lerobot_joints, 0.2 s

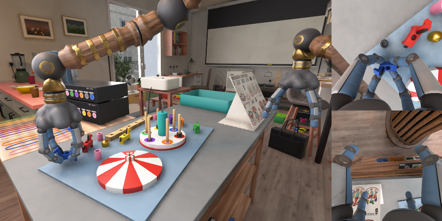R joints 51 -19 -74 118 -20 -111 -75, 408 10 130, 0 0 -100, 0 100 0, 195, tips 0 -110 179, 109 0 179, 0 109 179, -109 0 179. L joints 36 61 103 68 -65 -68 45, 265 866 45, 0 0 -100, 93 -38 0, 31, tips 0 26 178, 25 2 178, -2 -24 178, -25 -2 178. Torso joints 548. Base. Camera -259 548 346, 96 -3 -28, -3 -100 0
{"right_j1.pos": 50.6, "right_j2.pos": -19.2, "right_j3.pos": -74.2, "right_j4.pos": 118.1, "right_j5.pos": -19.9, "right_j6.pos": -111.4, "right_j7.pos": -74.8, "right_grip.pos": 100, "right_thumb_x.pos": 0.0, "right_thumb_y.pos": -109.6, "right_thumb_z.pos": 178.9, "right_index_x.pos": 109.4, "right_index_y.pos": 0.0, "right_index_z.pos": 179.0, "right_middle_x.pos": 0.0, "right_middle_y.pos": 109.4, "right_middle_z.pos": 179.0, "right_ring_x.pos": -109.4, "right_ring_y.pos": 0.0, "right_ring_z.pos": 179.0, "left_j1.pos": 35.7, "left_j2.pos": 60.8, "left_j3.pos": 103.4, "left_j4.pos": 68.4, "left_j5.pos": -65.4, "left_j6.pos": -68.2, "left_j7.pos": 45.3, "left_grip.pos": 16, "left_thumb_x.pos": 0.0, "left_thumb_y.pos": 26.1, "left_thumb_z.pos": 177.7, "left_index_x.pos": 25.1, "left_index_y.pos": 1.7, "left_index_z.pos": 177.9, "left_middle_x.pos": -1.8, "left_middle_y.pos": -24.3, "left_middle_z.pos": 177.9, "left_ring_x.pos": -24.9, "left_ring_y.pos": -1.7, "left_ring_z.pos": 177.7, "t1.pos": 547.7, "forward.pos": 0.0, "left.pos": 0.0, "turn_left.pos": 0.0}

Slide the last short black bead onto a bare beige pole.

{"right_j1.pos": 50.6, "right_j2.pos": -19.2, "right_j3.pos": -74.2, "right_j4.pos": 118.0, "right_j5.pos": -19.9, "right_j6.pos": -111.4, "right_j7.pos": -74.8, "right_grip.pos": 100, "right_thumb_x.pos": 0.0, "right_thumb_y.pos": -109.6, "right_thumb_z.pos": 178.9, "right_index_x.pos": 109.4, "right_index_y.pos": 0.0, "right_index_z.pos": 179.0, "right_middle_x.pos": 0.0, "right_middle_y.pos": 109.4, "right_middle_z.pos": 179.0, "right_ring_x.pos": -109.4, "right_ring_y.pos": 0.0, "right_ring_z.pos": 179.0, "left_j1.pos": 36.2, "left_j2.pos": 60.2, "left_j3.pos": 103.4, "left_j4.pos": 67.6, "left_j5.pos": -65.2, "left_j6.pos": -67.8, "left_j7.pos": 45.3, "left_grip.pos": 8, "left_thumb_x.pos": 0.0, "left_thumb_y.pos": 22.3, "left_thumb_z.pos": 176.0, "left_index_x.pos": 19.5, "left_index_y.pos": -1.6, "left_index_z.pos": 175.6, "left_middle_x.pos": 2.1, "left_middle_y.pos": -18.2, "left_middle_z.pos": 174.9, "left_ring_x.pos": -19.4, "left_ring_y.pos": 3.3, "left_ring_z.pos": 175.0, "t1.pos": 547.8, "forward.pos": 0.0, "left.pos": 0.0, "turn_left.pos": 0.0}
